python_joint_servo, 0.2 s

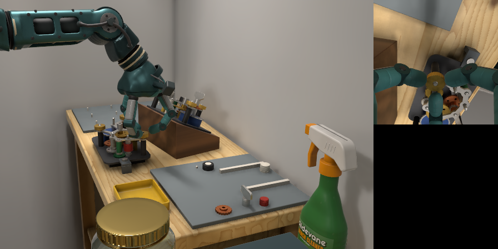R joints -31 -6 96 -16 -53 -155, 371 148 66, 0 0 -100, -98 -20 0, 25, tips 0 -21 136, 18 11 136, -18 10 136. Torso joints 841. Base. Camera 457 -701 379, 1 95 -32, 100 -1 1
arm.servo_j([-0.547, -0.111, 1.678, -0.283, -0.918, -2.697])
arm.gripper.move(0.025)
arm.move_thumb(0.000, -0.021, 0.136)
arm.move_index(0.018, 0.011, 0.136)
arm.move_middle(-0.018, 0.010, 0.136)
torso.move(0.841)
base.move(0.000, 0.000, 0.000)

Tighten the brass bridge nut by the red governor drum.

arm.servo_j([-0.547, -0.110, 1.674, -0.285, -0.915, -2.693])
arm.gripper.move(0.023)
arm.move_thumb(0.000, -0.019, 0.136)
arm.move_index(0.016, 0.010, 0.136)
arm.move_middle(-0.016, 0.009, 0.136)
